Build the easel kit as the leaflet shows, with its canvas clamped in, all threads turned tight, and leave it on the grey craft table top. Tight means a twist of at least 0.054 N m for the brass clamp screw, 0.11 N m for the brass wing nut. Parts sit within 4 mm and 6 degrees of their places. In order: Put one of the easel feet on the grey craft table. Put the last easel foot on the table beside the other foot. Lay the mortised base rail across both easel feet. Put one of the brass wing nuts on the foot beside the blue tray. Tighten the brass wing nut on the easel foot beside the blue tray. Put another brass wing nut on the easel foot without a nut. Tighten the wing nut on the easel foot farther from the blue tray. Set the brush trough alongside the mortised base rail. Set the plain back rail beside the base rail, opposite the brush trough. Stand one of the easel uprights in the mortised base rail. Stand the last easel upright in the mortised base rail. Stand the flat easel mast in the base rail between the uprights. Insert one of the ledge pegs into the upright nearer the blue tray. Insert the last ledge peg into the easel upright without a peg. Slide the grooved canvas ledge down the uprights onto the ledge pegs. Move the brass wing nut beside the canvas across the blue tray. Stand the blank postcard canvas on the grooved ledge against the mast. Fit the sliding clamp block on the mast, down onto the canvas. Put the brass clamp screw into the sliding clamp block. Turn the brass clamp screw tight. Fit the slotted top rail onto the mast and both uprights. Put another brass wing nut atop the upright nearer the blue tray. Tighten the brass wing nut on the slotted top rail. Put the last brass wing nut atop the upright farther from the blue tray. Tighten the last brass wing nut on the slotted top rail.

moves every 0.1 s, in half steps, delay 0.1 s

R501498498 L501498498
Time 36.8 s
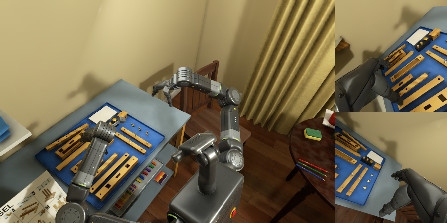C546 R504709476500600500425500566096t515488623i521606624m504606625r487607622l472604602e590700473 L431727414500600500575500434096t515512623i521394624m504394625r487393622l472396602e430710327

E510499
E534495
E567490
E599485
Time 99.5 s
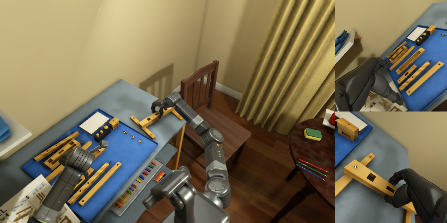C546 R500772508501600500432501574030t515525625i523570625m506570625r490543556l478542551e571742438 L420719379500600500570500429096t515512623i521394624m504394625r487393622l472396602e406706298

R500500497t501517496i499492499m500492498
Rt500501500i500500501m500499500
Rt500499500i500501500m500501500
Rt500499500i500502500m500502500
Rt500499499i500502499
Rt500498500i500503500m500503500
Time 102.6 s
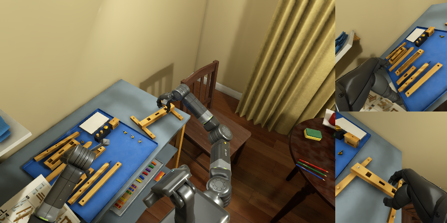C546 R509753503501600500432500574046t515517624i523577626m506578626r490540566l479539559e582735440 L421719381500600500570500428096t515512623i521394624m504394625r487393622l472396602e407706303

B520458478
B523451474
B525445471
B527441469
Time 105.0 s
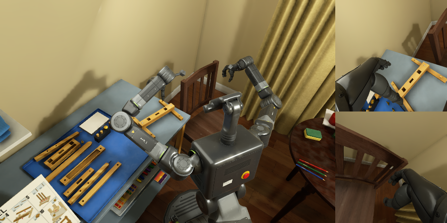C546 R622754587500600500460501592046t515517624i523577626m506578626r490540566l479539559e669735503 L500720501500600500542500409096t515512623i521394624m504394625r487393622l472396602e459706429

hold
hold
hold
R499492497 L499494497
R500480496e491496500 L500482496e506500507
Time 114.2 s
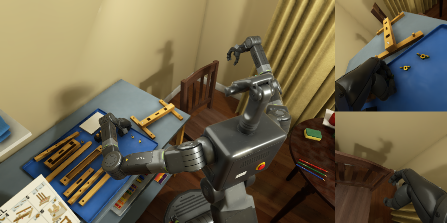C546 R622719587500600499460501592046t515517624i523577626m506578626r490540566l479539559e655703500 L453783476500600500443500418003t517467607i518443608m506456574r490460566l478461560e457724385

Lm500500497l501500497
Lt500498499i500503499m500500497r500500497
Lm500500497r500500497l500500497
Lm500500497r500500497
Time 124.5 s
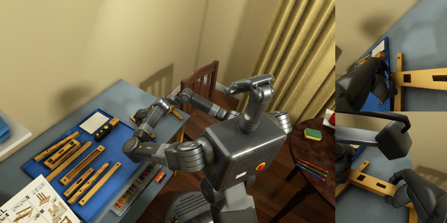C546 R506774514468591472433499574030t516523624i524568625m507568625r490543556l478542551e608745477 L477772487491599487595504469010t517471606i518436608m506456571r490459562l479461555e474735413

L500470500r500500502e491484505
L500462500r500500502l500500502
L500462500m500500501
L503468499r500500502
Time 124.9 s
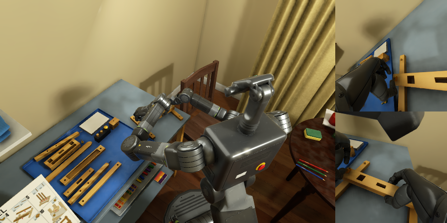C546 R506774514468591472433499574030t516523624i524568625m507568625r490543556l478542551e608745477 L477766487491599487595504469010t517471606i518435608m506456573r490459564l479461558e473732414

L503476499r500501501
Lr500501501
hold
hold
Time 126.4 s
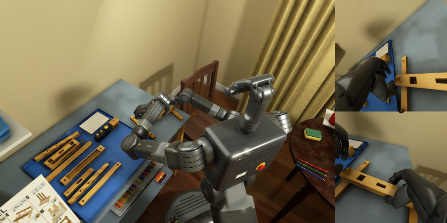C546 R506774514468591472433499574030t516523624i524568625m507568625r490543556l478542551e608745477 L477763487491599487595504469011t517471607i517434609m506456574r490460566l478461559e473731415

Lt501532516i499468513
Lt500531508i500474504
Lt498522500
Lt496510498i500493498
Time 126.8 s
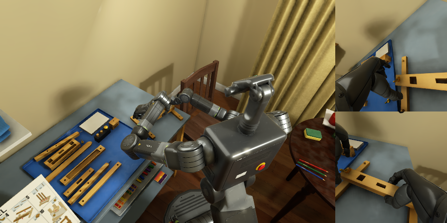C546 R506774514468591472433499574030t516523624i524568625m507568625r490543556l478542551e608745477 L477763487491599487595504469062t518505625i515400625m506456574r490460566l478461559e473731415

Lt497505499i500496499
hold
Rm499487497
hold
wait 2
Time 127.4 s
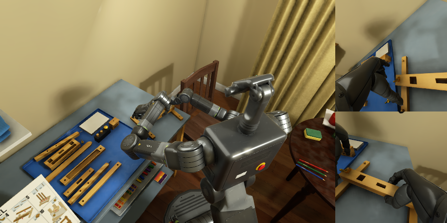C546 R506774514468591472433499574030t516523624i524568625m507568626r490543556l478542551e608745477 L477763487491599487595504469072t515513623i515395624m506456574r490460566l478461559e473731415

L493496492501510498500t500493502i500511502
L487496485502522496500t500487502i500517502
L481496480503540495500t500486501i500516501
L485496480503556493500t500490500i500512500
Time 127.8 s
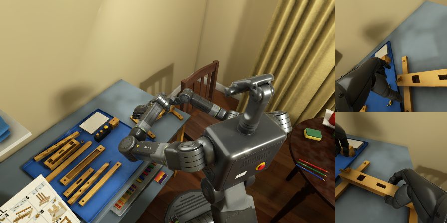C546 R506774514468591472433499574030t516523624i524568625m507568626r490543556l478542551e608745477 L476762486492599489591503459056t515503625i515408626m506456574r490460566l478461559e470731412

L491494487504566491500t500494500i500511500
L501496494504570491500t500494500i500512500e457474427
L504494500504572491500t500491500i500512500
L506496501505572489500t500491500i500505500
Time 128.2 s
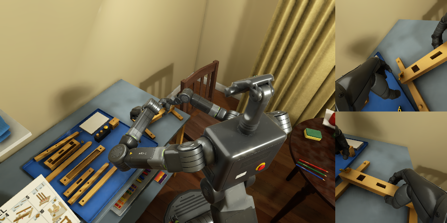C546 R506774514468591472433499574030t516523624i524568625m507568626r490543556l478542551e608746477 L474762484493600494564500423039t515493625i515423626m506456574r490460566l478461559e462727397

L504494500505568489500t500491500i500504500
L504496500506564492500t500491500
L504496502505548494500t500501500i500503500
L502496501503534495500t501496499i501507499m500500499r500500499l501499499
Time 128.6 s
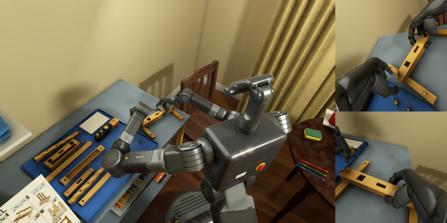C546 R506774513468591472433499574030t516523624i524568625m507568626r490543556l478542551e608746477 L475761484498600500523500403025t515482625i515428626m506456574r490460566l478461559e457722387

L502496501502518496500t500496500i499500500m499500500r500500501l500500501
Lt500495499i500502499r499500500
Lt500497500i500497500m500500501r500500501l500500501
Li500498500
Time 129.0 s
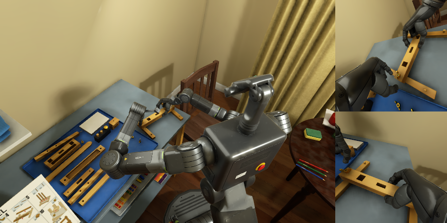C546 R506774514468591472433499574030t516523624i524568625m507568626r490543556l478542551e608746477 L475761484500600501512501401020t515478624i516431625m506456574r490460566l478461560e456720384

hold
L501510503
L500530504
Rt502529491m498486495 L505536509
L516522514500498500500
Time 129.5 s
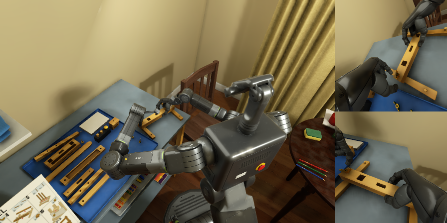C546 R506774514468591472433499574030t516523624i524568625m507568626r490543556l478542551e608746477 L475765484500600501512501401020t515478624i515429625m506456574r490460567l479461560e456721384

L525504514500496500500
L532498508
L532498497500498500500
L528498487500498500500
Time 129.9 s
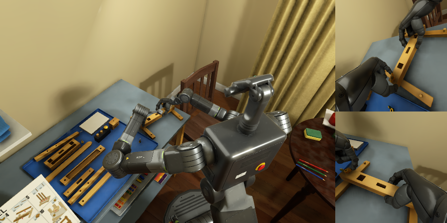C546 R506774513468591472433499574030t515523624i524568625m506568626r490543556l478542551e608746477 L479767487500600501514501401021t515478624i515428625m506456574r490460567l479461560e458724387

L520498476500496500500
L512498470e492490479
L501498470500498500500
L490498473500498500500i500503500
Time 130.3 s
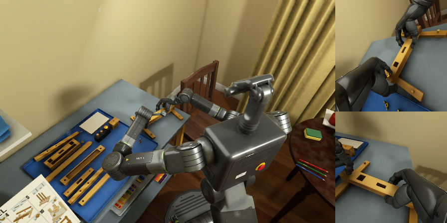C546 R506774513468591472433499574030t515523624i524568625m506568626r490543556l478542551e608746477 L483767482500600501516501401021t515478624i515427625m506456574r490460567l479461560e457724385

L480500482500496500500
L472500489
R504512500 L467500500499496502500i499504500
L471498511497496501500
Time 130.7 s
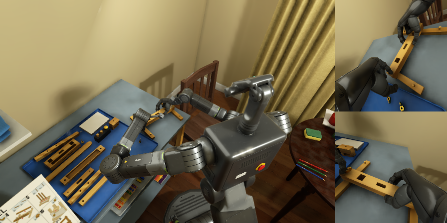C546 R505774513468590472433499574030t516523624i524568625m506568626r490543556l478542551e608746477 L479767479501600501517501401020t515478624i516430626m506456574r490460567l479461560e456722380

L478498523i499500500
L488498530500496500500i499498500
L501498531502496501500i499495500
Rt500529491i498485496m500487495 L512498530500496500500i499494500
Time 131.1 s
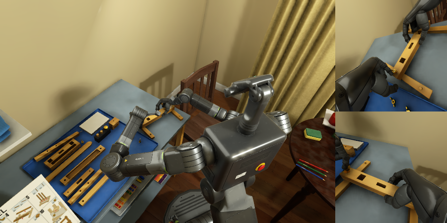C546 R505774513468591472433499574030t516523624i524569625m506568626r490543556l478542551e608746477 L475767483500600501520501402018t515478624i515433625m506456574r490460567l479461560e456722383

L524500524500496500500i499494500
L531498514
L532498502500498500500
L531498490500498500500
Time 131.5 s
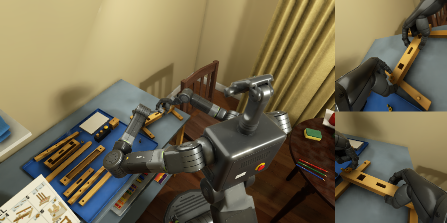C546 R505774513468590472433499574030t516523624i524568625m507568626r490543556l478542551e608746477 L479767487500600501522501402022t515478624i514426625m506456575r490460567l479461560e458725388

L525500479500496500500
L515498472i501503500
L503498470499498502500
L493498472499498502500
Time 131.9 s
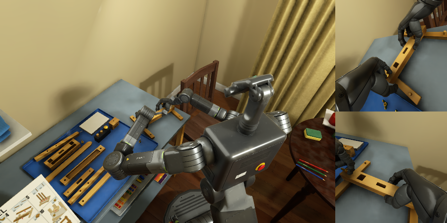C546 R505774513468590472433499574030t516523624i524569625m507568626r490543556l478542551e608746477 L483767483501600501524501403021t515478624i515427625m506456574r490460567l479461560e458726386

L483498479500496500500i500501500
L477500487i500501500
L475500497500496500500
L474498508
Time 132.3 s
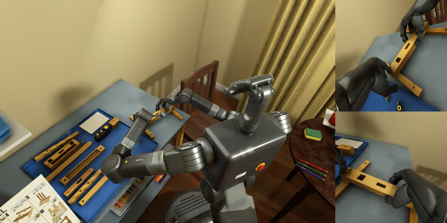C546 R505774513468590472433499574030t516523624i524569625m507568626r490543556l478542551e608746477 L479767479500600501526501403021t515478624i515428625m506456574r490460567l479461560e457724382

L475498517
L481498526500496500500
L495498531i498496501
L507498532500496500500i498494501
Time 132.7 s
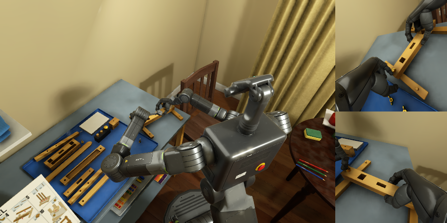C546 R505774514468591473433499574030t516524624i524569625m506569626r490543556l478542551e608746477 L475767482501600501528501404018t515478624i516434625m506456574r490460567l479461560e457724383

L519500526i499493501
L530500521500498500500i499494501
L536498508499496502500i500497500
Rt499528491 L535496496
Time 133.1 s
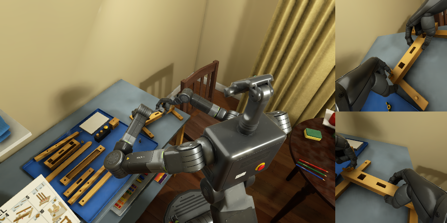C546 R505774514468590472433499574030t516524624i524569625m506569625r490543556l478542551e608746477 L479767487500600501530501405022t515478624i514426626m506456575r490460567l479461560e459726388

L529498485500498500500
L520500476500498500500i501503500e496496485
L509500471500496500500i501504500
L498498471i501505500
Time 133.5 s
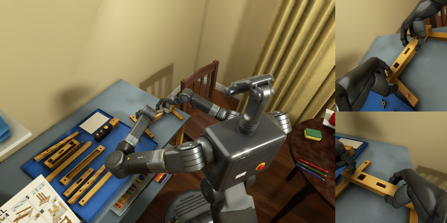C546 R506774514468590472433499574030t516524624i524569625m506569625r490543556l478542551e608746477 L483767484500600501532501405023t515478624i515424626m506456575r490460567l479461560e459727388

L488498474500498500500i501505499
L478498481500496500500i500505499
L474498490
L472498503500496500500
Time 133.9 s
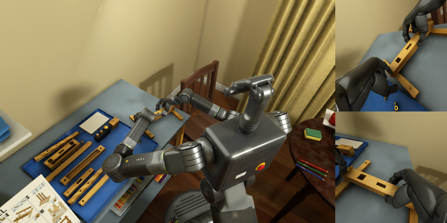C546 R506774514468590472433499574030t516524624i524569625m506569625r490543556l478542551e608746477 L480767479500600501534501406020t515478624i516429625m506456575r490460567l479461560e458725383

L475498515
L483498523
L493498530500498500500i499498500
L504498530500496500500i499496501
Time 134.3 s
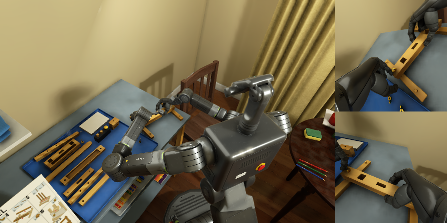C546 R506774514468591472433499574030t516524624i524569625m506569625r490543556l478542551e608746477 L476767482500600501535501406018t515478624i516434624m506456574r490460567l479461560e458725384

Rt498528491 L515500529500496500500i499494501
L526500521500496500500i499494501
L534500512i499496500
L535498501500498500500
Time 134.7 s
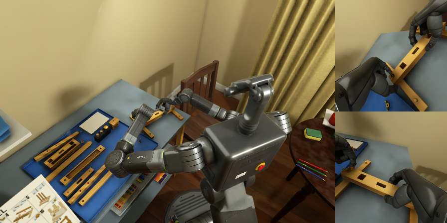C546 R506774514468590472433499574030t516524624i524569625m506569625r490543556l478542551e608746477 L478767487500600501538501408021t515478624i514428625m506456575r490460567l479461560e459727389

L534498489500498500500
L525498479i501501500
L514498474500498500500i501503500
L503498470500496500500
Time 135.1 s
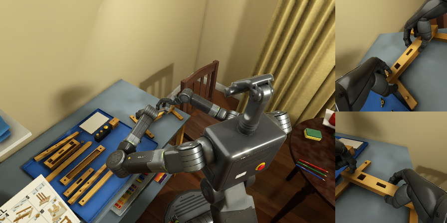C546 R506774514468590472433499574030t516524624i524569625m506569625r490543556l478542551e608746477 L484767484500600501539501408022t515478624i514425625m506456575r490460567l479461560e460728390

L491500472i501504500
L484500477500496500500i501505500
L475498486
L472498498i500503500
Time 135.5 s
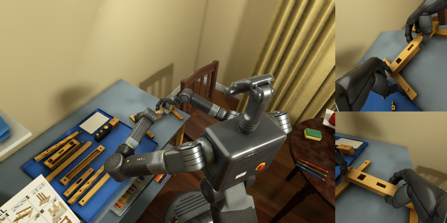C546 R506774513468590472433499574030t516524624i524569625m506569625r490543556l478542551e608746477 L482767479500600501541501409021t515478624i516428626m506456574r490460567l479461560e459727385

L473498510499496502500
L478498518i499500500e499494513
L487498527500496500500e502498523
L496498531i498497500
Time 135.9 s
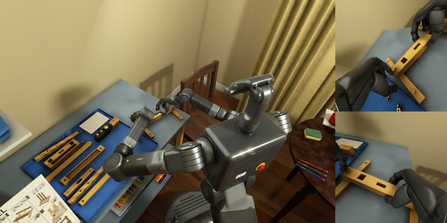C546 R506774513468590472433499574030t516524624i524569625m506569625r490543556l478542551e608746477 L476767481500600501543501410018t515478624i516433625m506456574r490460567l479461560e458726385

L511500529500498500500i499496500
L523498526500498500500i499495500
L525498518500498500500
L515498509500498500500i500497500
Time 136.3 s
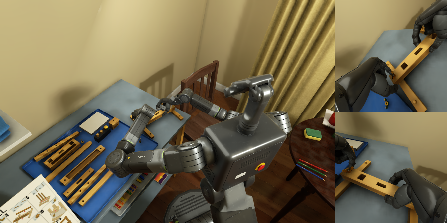C546 R506774514468591472433499574030t516524624i524569625m506569625r490543556l478542551e608746477 L478767487500600501545501411020t515478624i514429625m506456575r490460567l479461560e460727390

Rt497528491m500487496
hold
Li501501500
hold
Li501502500
Li500502500
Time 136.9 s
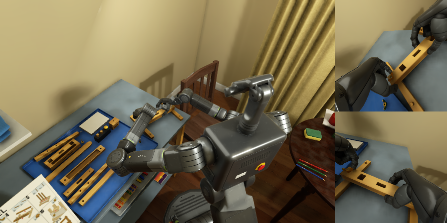C546 R506774514468590472433499574030t516524624i524569625m507569626r490543556l478542551e608746477 L479767487500600501546501411021t515478624i515426625m506456575r490460567l479461560e461728392

L497494496i500503500
L491486496
L490474493
L494464493i500501500
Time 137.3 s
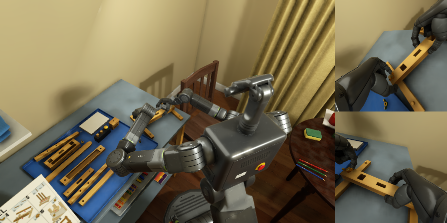C546 R506774514468590472433499575030t516524624i524569625m507569626r490543556l478542551e608746477 L478767487500600501546500411020t515478624i515428625m506456574r490460567l479461560e460728391

L501472494
hold
hold
hold
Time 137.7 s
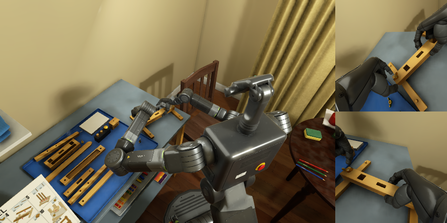C546 R506774514468590472433499575030t516524624i524569625m507569626r490543556l478542551e608746477 L477762486500600501546501411020t515478624i515429625m506456574r490460567l479461560e459726391

L496498500500522500500
L489498499500542500500
L483496499500552500500
L486496498502550501500
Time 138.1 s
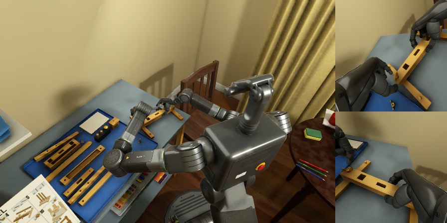C546 R506774514468590472433499575030t516524624i524569625m507569626r490543556l478542551e608746477 L476762486500600500529500404020t515478624i515429625m506456574r490460567l479461560e458724388

L492496498502532501500
L498498499
L502498501500502500500
L502498501
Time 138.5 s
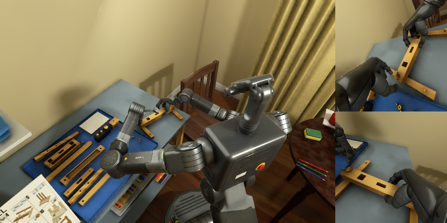C546 R506774514468590472433499575030t516524624i524569625m507569626r490543556l478542551e608746477 L474762485500600501510501400020t515478624i515429625m506456574r490460567l479461560e456721385

hold
L503508499
L504526497
L508530502
L518518508500496500500
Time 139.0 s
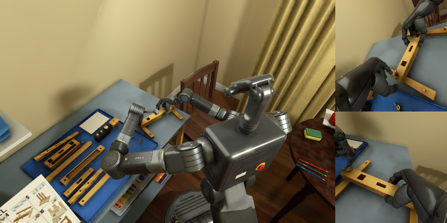C546 R506774514468590472433499575030t516524624i524569625m507569626r490543556l478542551e608746477 L474765485500600501510501400020t515478624i515429625m506456574r490460567l479461560e456722385

L528502511500494500500
L533500504500492500500
L532498493500492500500i500499500e503502504
L528498482500492500500
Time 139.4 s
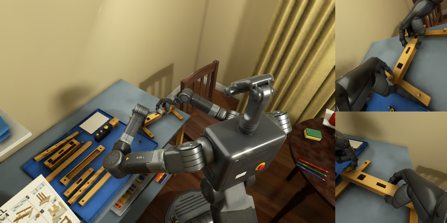C546 R506774514468590472433499575030t516524624i524569625m507569626r490543556l478542551e608746477 L479767487500600501514501401021t515478624i515428626m506456574r490460567l479461560e458725387

L519498474499492502500i500501500
L508500468500492500500
L496500470500494500500
L485498475498494499500i501504499
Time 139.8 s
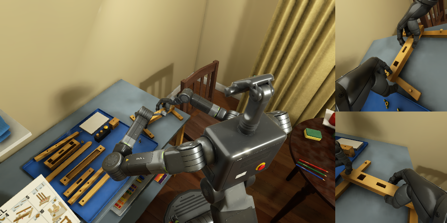C546 R506774514468590472433499574030t516524624i524569625m507569626r490543556l478542551e608745477 L482767481500600501520501402022t515478624i515426626m506456574r490460567l479461560e458724384

L478498485498492499500
L473498496500492500500i500504499
L472498509499492502500
L475498519499492502500
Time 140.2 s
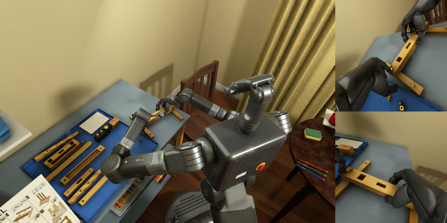C546 R506774513468590472433499575030t516524624i524569625m507569626r490543556l478542551e608745477 L478767479501600501524501403019t515478624i516431625m506456574r490460567l479461560e457723381

L485498528500490500500
L494500532500490500500i498494501
L505498531499492502500i498491502
L520498529501492503500i497487503
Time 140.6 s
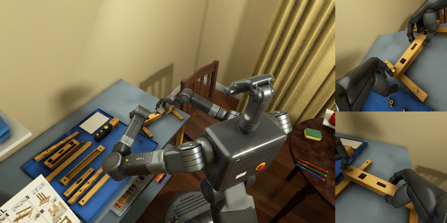C546 R505774514467591473434499575030t516524624i524570626m507569626r490543556l478542551e608745477 L475767484501600500530500405015t515478624i516440623m506456574r490460567l479461560e458724385

L530500521502492501500i498484503
L535500510500492500500i498483503
L535502496500494500500i498483502
L535502487501494498500i498483502
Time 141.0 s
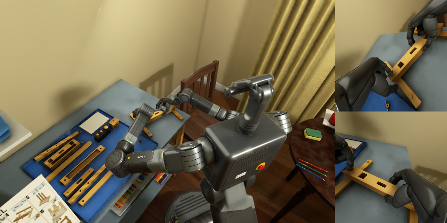C546 R506774514467591473434498575030t516524624i523570626m507569626r490543556l478542551e608745477 L479766486499600500536501407018t515478624i515433625m506456575r490460567l479461560e460727390

L523502480500494500500
L510498474500494500500i500493500
L497498472500492500500
Rt495527491i499483495 L487498476500492500500i501507499
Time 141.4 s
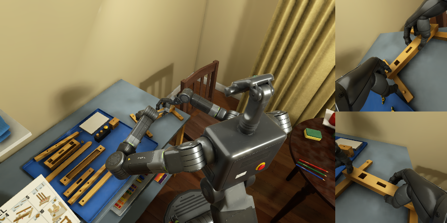C546 R506774514467590473434499575030t516524624i523570626m507569626r490543556l478542551e608745477 L483767482500600501540501408026t515478624i514418626m506456575r490460567l479461560e460728388

L485498484500494500500i501510499
L493498492
L504496500
L512490503i500502500
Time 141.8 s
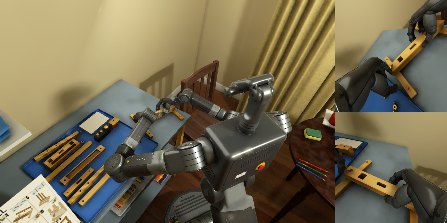C546 R506774514468591473434499575030t516524624i524569625m507569626r490543556l478542551e608745477 L481767479500600501543501410021t515478624i515427625m506457574r490460567l479461560e459727384

L515480507
L512468508e494488517
L506468505
hold
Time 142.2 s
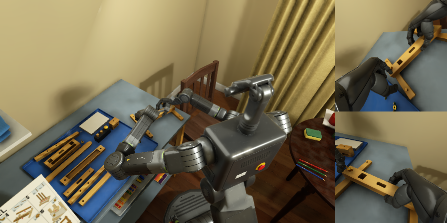C546 R506774514468591473434499575030t516524624i524569625m507569626r490543556l478542551e608746477 L483762481500600501543501410021t515478624i515428625m506457574r490460567l479461560e459727387

L502494501
hold
hold
L490500517500528500500t500497500i500503500
L479504536497556501500t500492500i500508500
